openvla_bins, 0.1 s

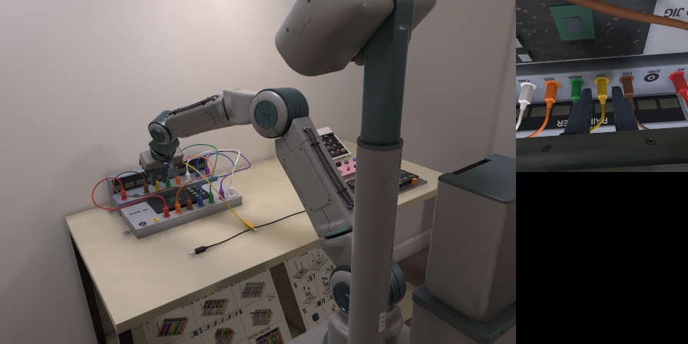R -293 23 1237, -26 61 75, -83 25 -50, 22. Base. Camera 570, -5 -92 -39

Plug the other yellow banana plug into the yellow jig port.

133 116 118 117 128 120 51 128 128 128
